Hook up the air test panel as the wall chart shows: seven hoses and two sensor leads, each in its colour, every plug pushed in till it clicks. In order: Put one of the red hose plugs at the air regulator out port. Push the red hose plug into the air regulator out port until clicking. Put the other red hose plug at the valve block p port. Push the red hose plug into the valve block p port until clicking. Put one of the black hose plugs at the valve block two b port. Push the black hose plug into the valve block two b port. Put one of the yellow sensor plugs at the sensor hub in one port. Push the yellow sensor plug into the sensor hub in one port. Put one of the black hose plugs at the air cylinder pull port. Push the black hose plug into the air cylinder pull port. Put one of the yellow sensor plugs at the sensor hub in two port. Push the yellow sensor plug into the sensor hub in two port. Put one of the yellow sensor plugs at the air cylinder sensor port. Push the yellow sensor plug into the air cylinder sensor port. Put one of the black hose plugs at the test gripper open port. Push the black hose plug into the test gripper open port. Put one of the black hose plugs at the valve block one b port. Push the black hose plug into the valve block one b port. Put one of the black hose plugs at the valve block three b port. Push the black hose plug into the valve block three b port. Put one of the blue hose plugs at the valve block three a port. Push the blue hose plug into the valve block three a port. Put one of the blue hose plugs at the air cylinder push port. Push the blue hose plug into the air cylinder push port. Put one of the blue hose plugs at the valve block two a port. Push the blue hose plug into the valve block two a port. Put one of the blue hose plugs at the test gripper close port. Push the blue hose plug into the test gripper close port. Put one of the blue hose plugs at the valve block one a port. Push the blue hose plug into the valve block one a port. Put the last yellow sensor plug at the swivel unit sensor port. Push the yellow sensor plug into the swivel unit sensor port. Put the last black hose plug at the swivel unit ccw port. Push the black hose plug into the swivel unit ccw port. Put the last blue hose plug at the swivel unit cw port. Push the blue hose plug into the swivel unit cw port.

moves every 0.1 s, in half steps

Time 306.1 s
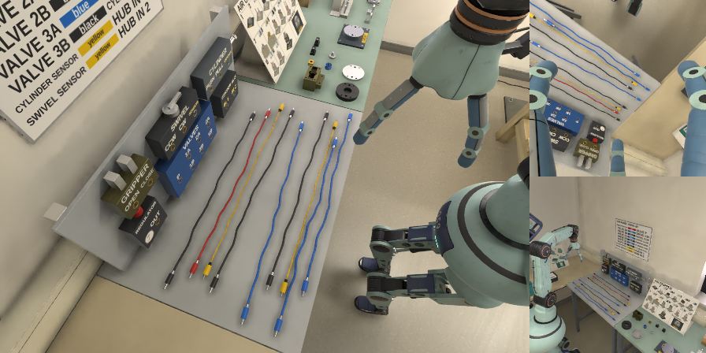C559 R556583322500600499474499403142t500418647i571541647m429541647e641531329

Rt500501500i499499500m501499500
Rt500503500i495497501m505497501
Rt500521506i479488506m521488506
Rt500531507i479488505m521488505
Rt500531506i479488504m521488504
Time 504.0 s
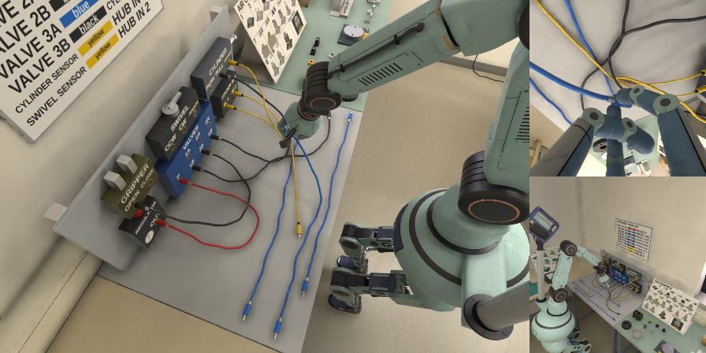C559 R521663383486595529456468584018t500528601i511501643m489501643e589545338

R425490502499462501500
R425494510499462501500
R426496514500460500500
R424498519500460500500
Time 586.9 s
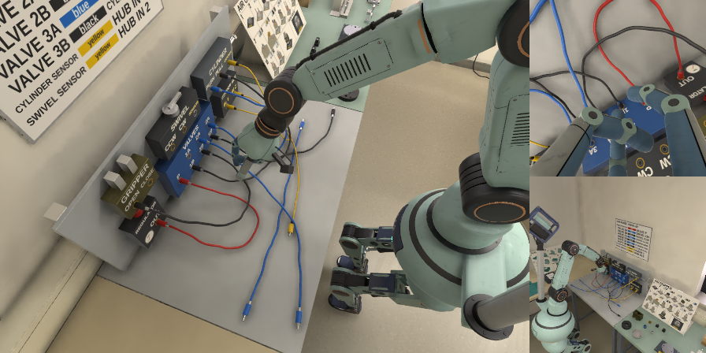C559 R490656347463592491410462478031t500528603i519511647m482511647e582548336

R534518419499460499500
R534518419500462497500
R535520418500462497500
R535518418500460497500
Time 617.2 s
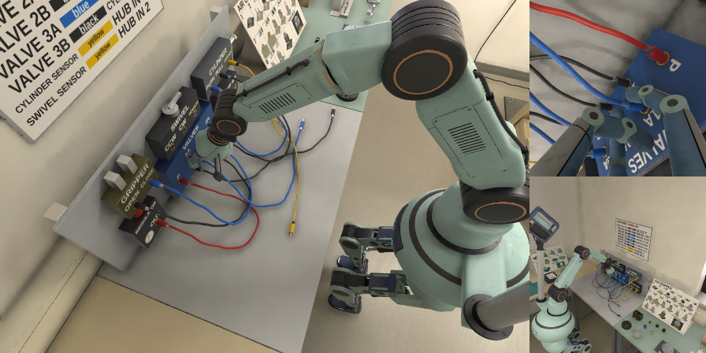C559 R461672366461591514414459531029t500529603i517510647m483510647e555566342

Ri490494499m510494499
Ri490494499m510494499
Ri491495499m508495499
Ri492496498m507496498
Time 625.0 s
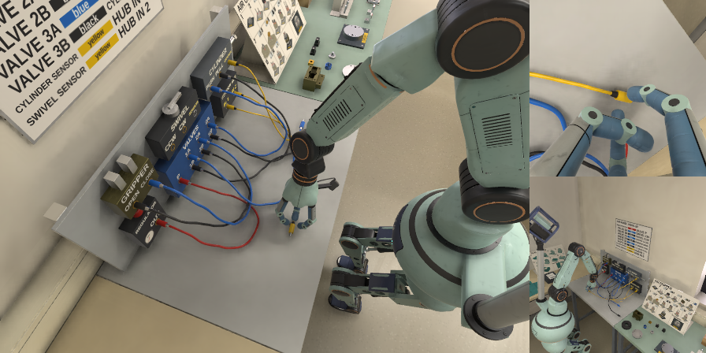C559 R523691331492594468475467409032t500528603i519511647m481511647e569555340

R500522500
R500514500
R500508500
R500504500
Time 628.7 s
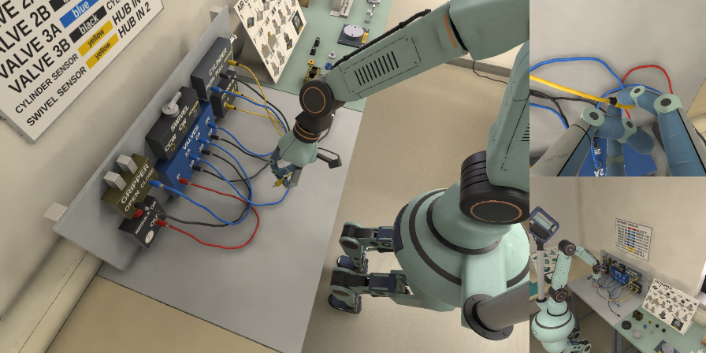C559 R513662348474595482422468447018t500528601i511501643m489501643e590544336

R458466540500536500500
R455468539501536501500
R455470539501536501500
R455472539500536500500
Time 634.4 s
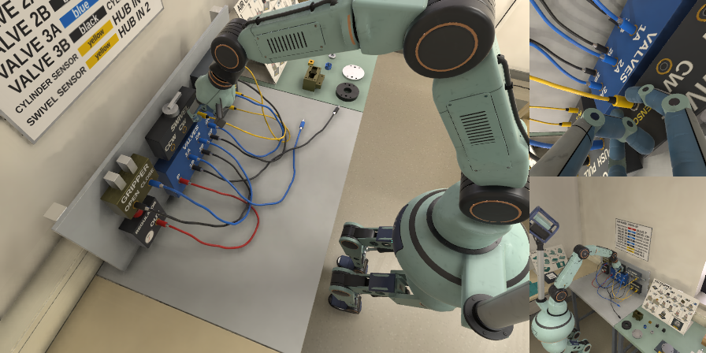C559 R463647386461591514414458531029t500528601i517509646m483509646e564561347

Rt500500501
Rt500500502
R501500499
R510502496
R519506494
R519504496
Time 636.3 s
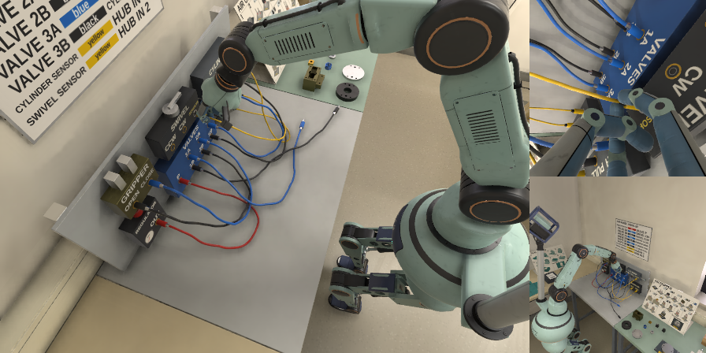C559 R466648385461591514414458531016t500528603i509503647m491504647e566559346

Ri480494488m520493488
R503502500t500500499i479496488m520495488
hold
hold
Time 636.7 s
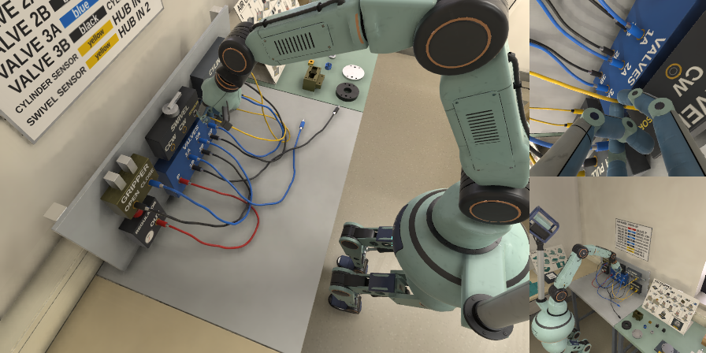C559 R466648385461591514415458531015t500528601i509503647m492503647e566559346

R497498500
R491498503
R486498505
R483498508
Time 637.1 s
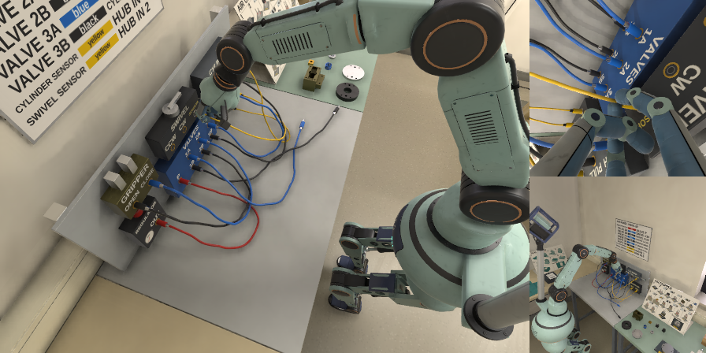C559 R465648385461591514414459531014t500528601i508499646m491500646e565560346

R480498508
R480498508i495510500m506509500
R480498508i494515501m508514500
R480498508501500501500i496516502m507514501
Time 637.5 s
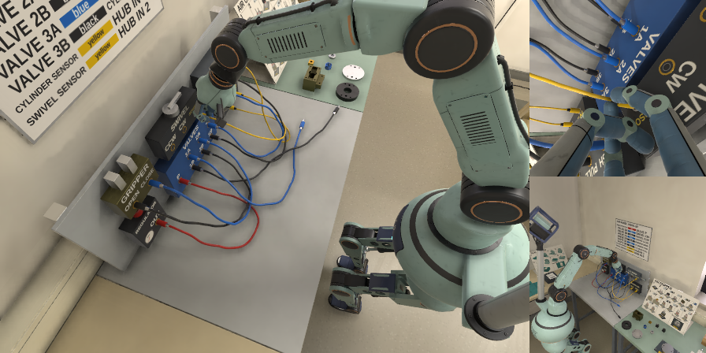C559 R463647386462591513414459531017t500528601i509494644m491496645e563561347

R479500506t500500501i497516503m507514501
R481502506i496516502m508514500
Rm508514500
hold
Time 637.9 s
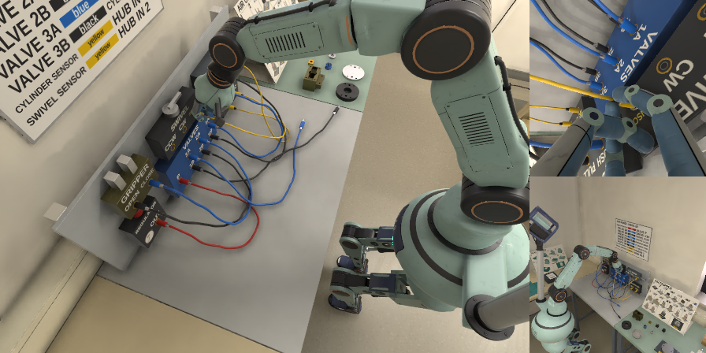C559 R463647386462591514414460531016t500528602i510496645m492498645e562562347

R490502504
R499502501
R509502497
R514502495
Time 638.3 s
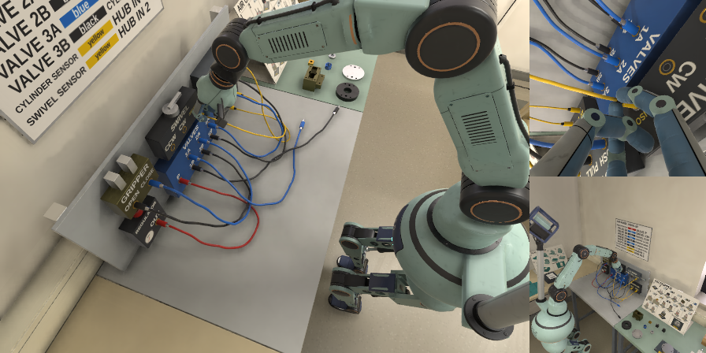C559 R464647385461591514414459531016t500529602i511502647m493504646e564560347

R510500496t500500499i492501498m503500498
Ri487496495m505494496
Rt500500501i485494494m507488494
Rm510487492
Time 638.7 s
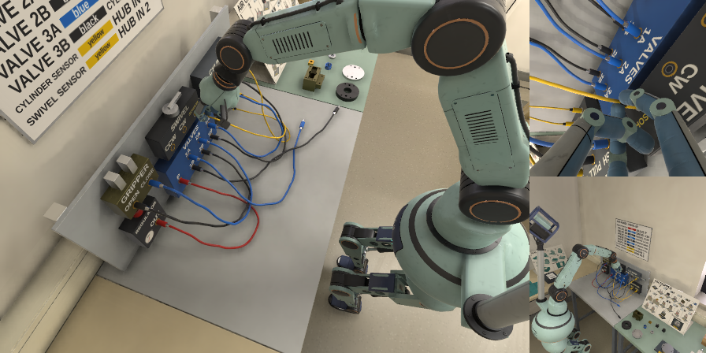C559 R465647385461591514414458531017t500529601i509505647m491505647e565559346

Rm514487489
Ri505505499m495502498
Ri507507500m493507500
Rt500500498i507507499m494510499
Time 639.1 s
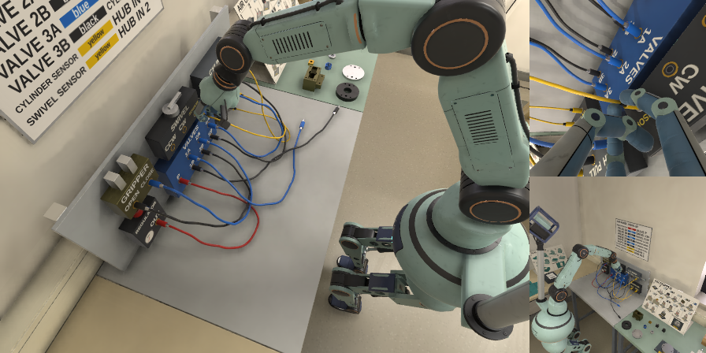C559 R466647385461591514414459531020t500528603i511507647m488502644e566559346

Ri510506500m491509502
Ri505502500m495505502
Ri503500500m497502502
Rt500500501i500499500m500500501
hold
Rt500500501
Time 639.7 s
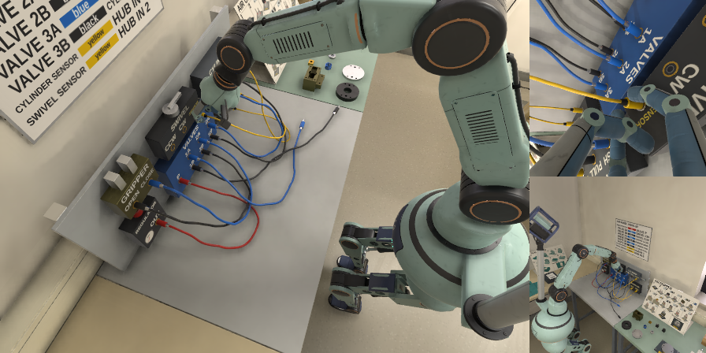C559 R466647385461591514414459531031t500529602i518511647m482510647e566559346

hold
hold
R519486494
R540472487500502500500
R561464487500508500500
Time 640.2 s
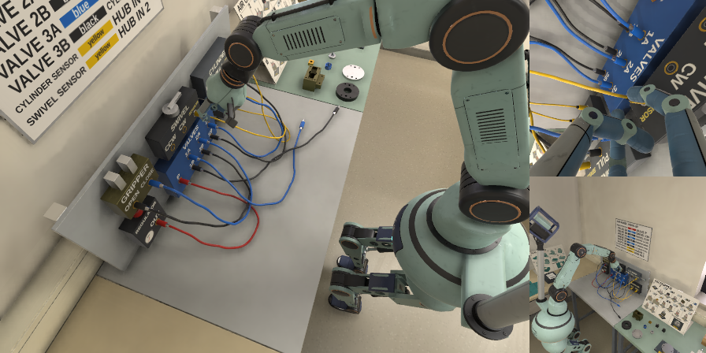C559 R472643383461591515415458532031t500529602i518511647m482510647e570556344

R574468491499518499500
R582480500499528499500
R589494510500534497500
R587506520499538496500
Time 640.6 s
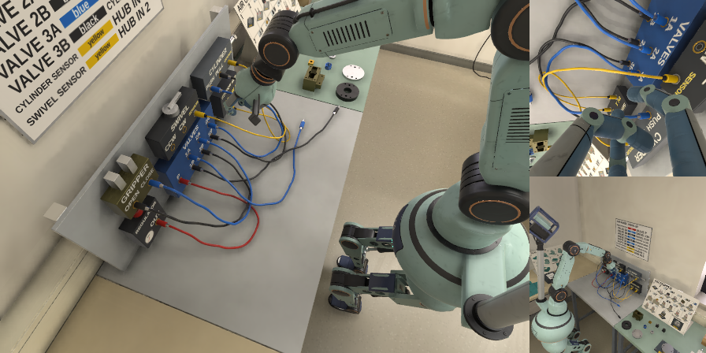C559 R490640385465591522423459549031t500529602i518511647m482510647e583548340

R585514527497540497500
R581524531497538497500
R578528534499538496500
R577532535499538496500
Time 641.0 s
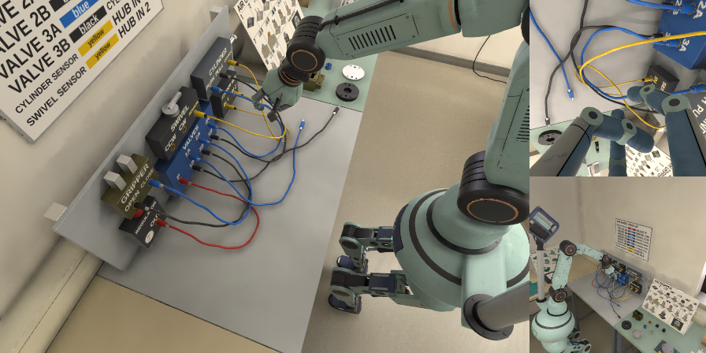C559 R505644391473592528438461568031t500529602i518511647m482510647e590545338

R576534538499538496500
R575534539499538499500
R574532538499538499500
R575532537499538499500
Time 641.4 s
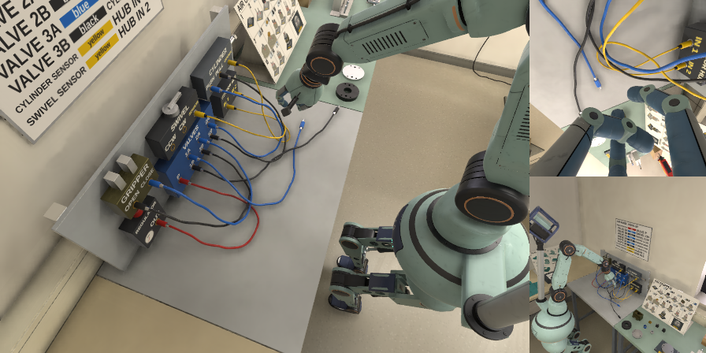C559 R524653400484593534462463585031t500529602i518511647m482510647e592544338

R576534538499540499500
R574534538497540497500
R572534539497538497500
R572536542499538499500
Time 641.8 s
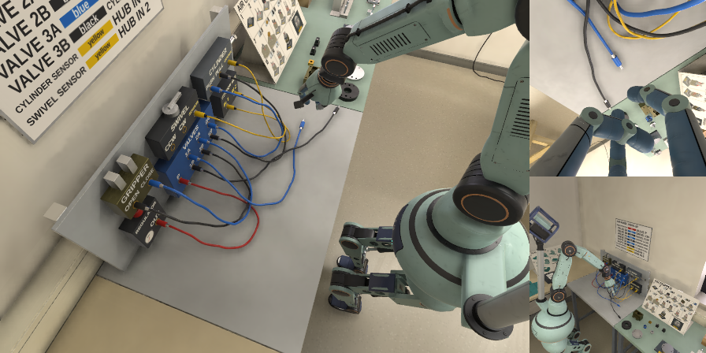C559 R541660409495594534488465593031t500529602i518511647m482510647e592545341

R569538545499538499500
R565542546499538499500
R563546548499538499500
R559548552500538500500
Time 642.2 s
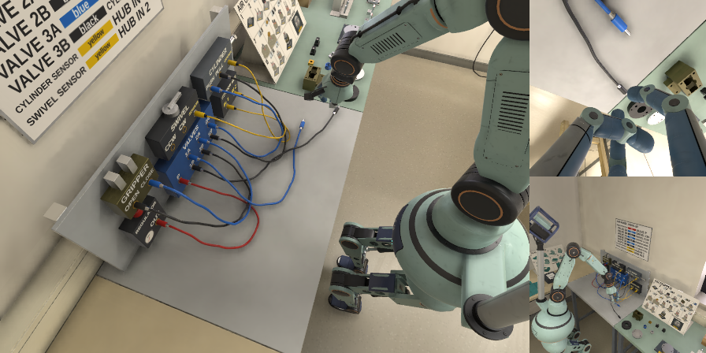C559 R555670419505594533515467593031t500529602i518511647m482510647e588548349

R552550556500538500500
R541550552499534499500
R528546548500528500500
R518536537500516500500
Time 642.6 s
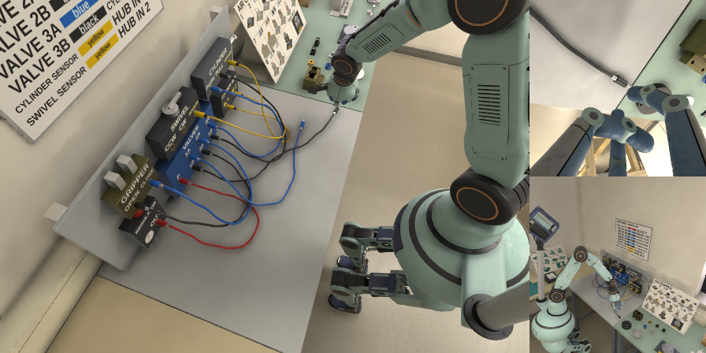C559 R563680430513595530536468587031t500529602i518511647m482510647e583554361

R513526529500506500500
R507514516
hold
hold
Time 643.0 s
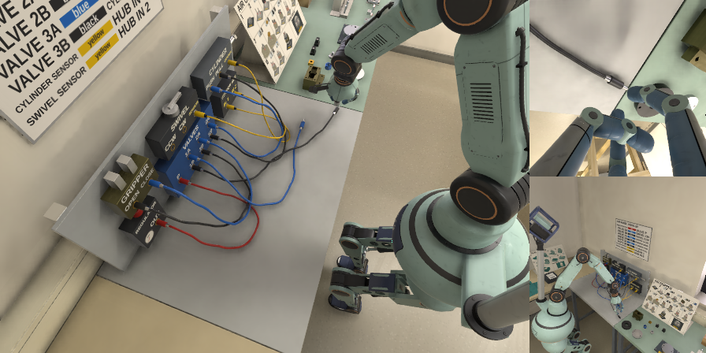C559 R564683433513595530537468587031t500529602i518511647m482510647e582557365

hold
R499506501500506500500
R494514503500510500500
R491518503500514500500
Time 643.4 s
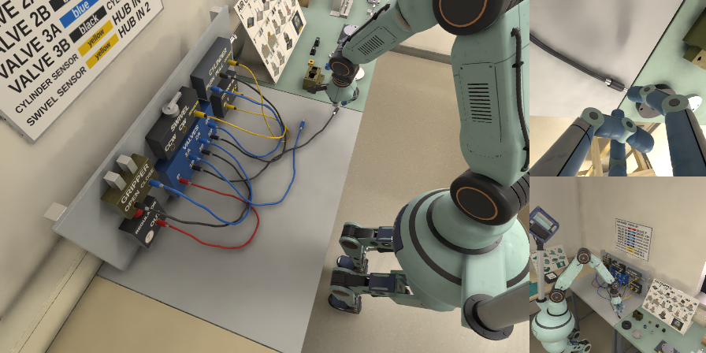C559 R564684433514595529540468586031t500529602i518511647m482510647e581558366

R491520503500516500500
R494516503500514500500
R496514501500510500500
R497520500
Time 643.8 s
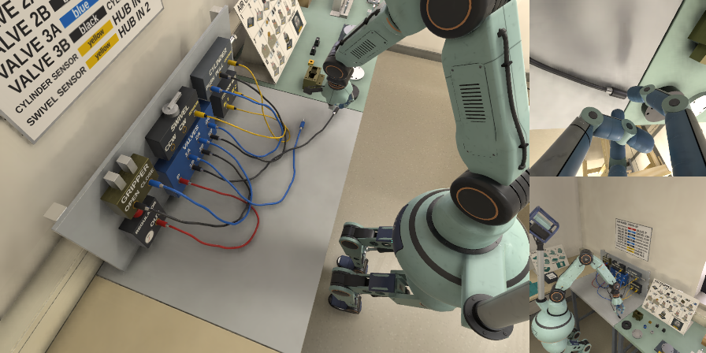C559 R562688434517595527549468581031t500529602i518511647m482510647e578561369

R499528499
R500528500
R499522501
R499514501
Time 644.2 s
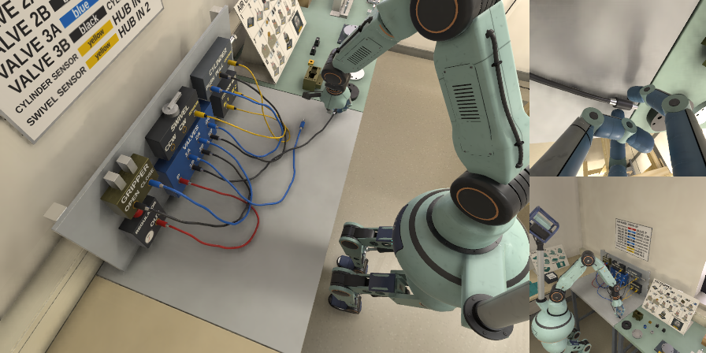C559 R562694434517595527549468581031t500529602i518511647m482510647e576564372

R500508500
R500504500
hold
Rm500500499
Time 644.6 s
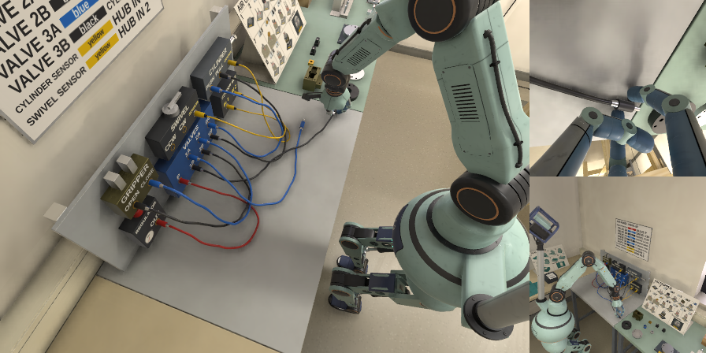C559 R562694434517595527549468581031t500529602i518511647m482511647e576564372

hold
hold
hold
R500502500m500500501
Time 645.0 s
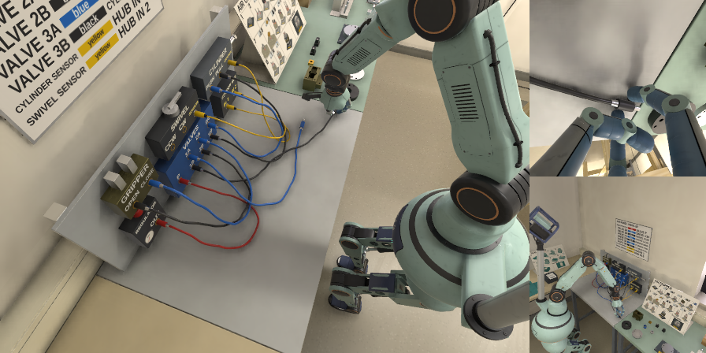C559 R562694434517595527549468581031t500529602i518511647m482510646e576564372

hold
hold
hold
Ri493496500m507496500
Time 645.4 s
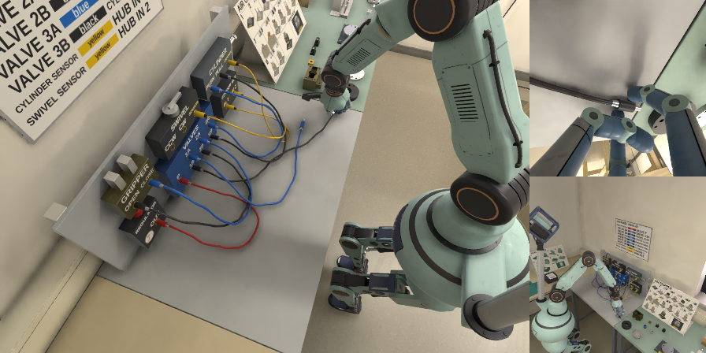C559 R562695434517595527549468581031t500529602i518511647m482511647e576565372

Ri483490491m518490490
Ri482489490m502499499
Ri483490489m516491491
Ri482493488m518492488
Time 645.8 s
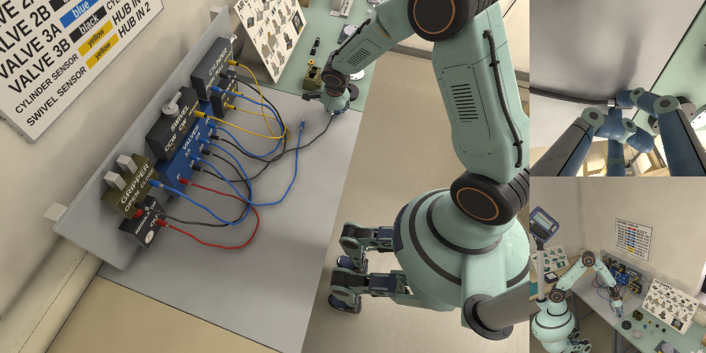C559 R562695434517595527549468581019t500529602i510501643m486503645e576565372

Ri481495487m519493488
Ri479498488m517497491
Rt500500499i479499488m515501493
hold
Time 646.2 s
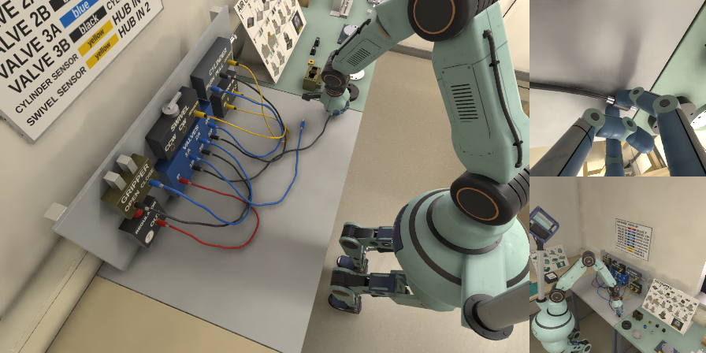C559 R562695434517595527549468581018t500529601i509502642m487500643e576565372

Ri480497487
Rt500500501i481495487
hold
R500496500
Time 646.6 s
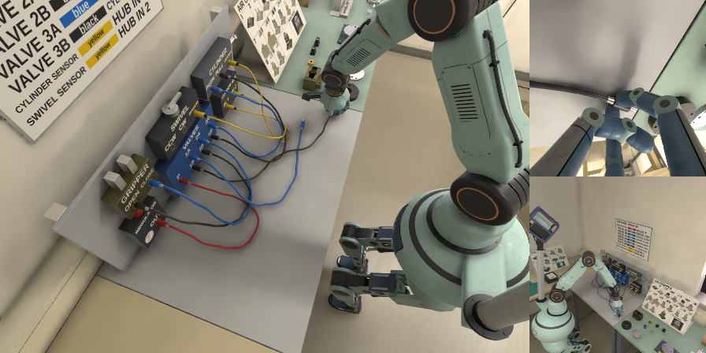C559 R562695434517595527549468581018t500529602i509502642m486500643e576565372

R500476500
R497454497
R489436488500492500500
R478426477500480500500
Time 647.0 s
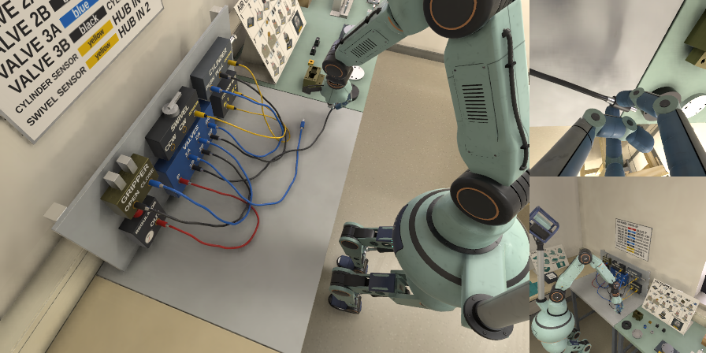C559 R560684432516595528545468583018t500529602i509502642m486500643e579560367

R463428463500470500500
R451438453500464500500
R444452448500464500500
R437460444500462500500
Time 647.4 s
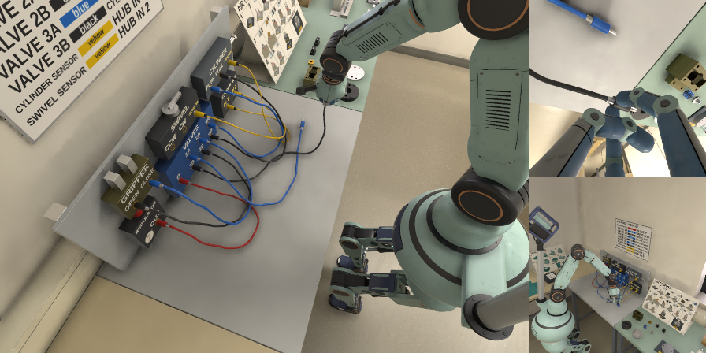C559 R549671422508594532522467592018t500529602i509502642m486500643e583552355

R437470441499462499500
R436474440497464500500
R434476441499464501500
R434478441499462501500
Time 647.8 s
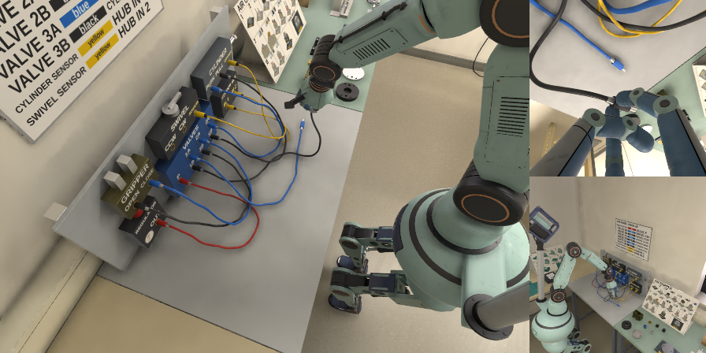C559 R535665409499594533495467594018t500529602i509502642m486500643e585548347

R434478438499462501500
R434478438500462500500
R433478440500462500500
R434478441497462500500
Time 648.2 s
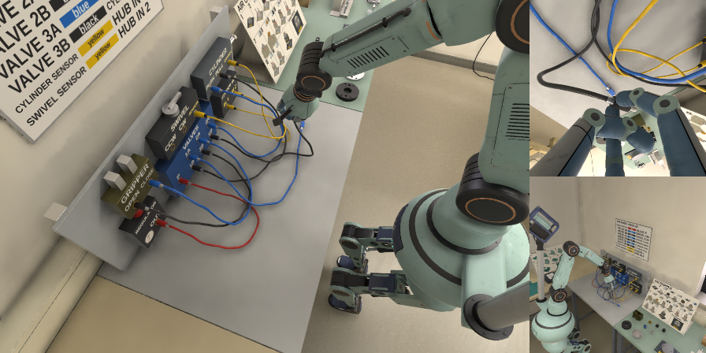C559 R521660395490594531469467589018t500529602i509502642m486500643e586547342

R434478441497462500500
R434478441499464501500
R434478438499462501500
R434478441499462501500
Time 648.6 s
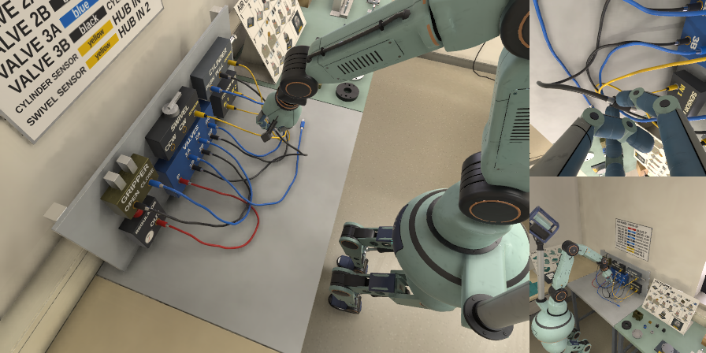C559 R506655382482595527445468577018t500529602i509502642m486500643e585547339

R436480443500462500500
R433480442500464500500
R431480444499462501500
R428480447499462501500
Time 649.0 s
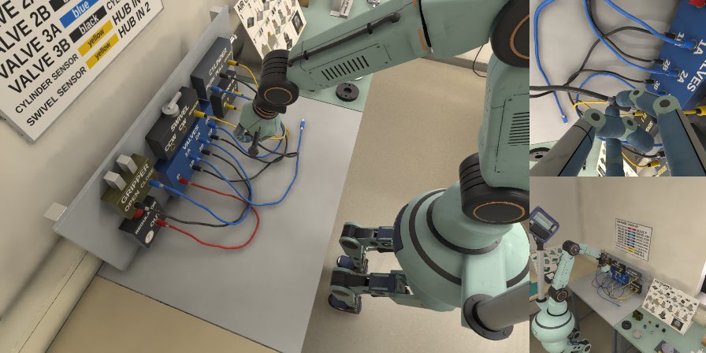C559 R493652370476595521428468561018t500529602i509502642m486500643e581548337

R425480449499462501500
R424482453499464501500
R419486460499466501500
R415490467500470500500
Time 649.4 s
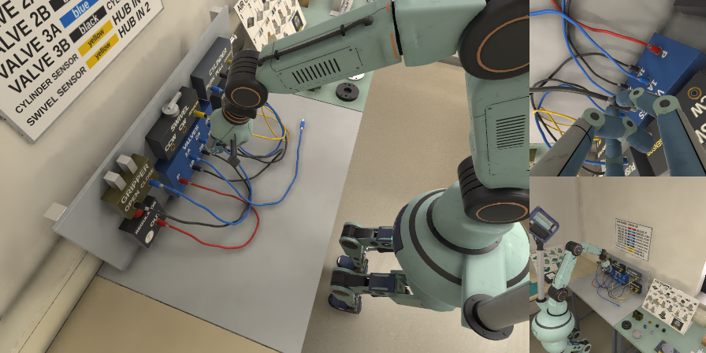C559 R474647359471595513413468537018t500529602i509502642m486500643e573552337

R413494477500482500500
R418498486
R438500495499498501500
R456500500
